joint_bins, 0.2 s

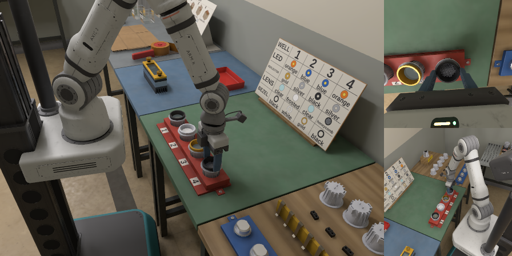R joints 27 28 126 0 26 -38, 431 -190 77, 1 0 -100, 19 -98 0, 58. Torso joints 490. Base. Camera 208 -900 727, 18 80 -58, 98 -22 1

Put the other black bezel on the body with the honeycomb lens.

128 128 128 128 128 128 170 128 128 128 128
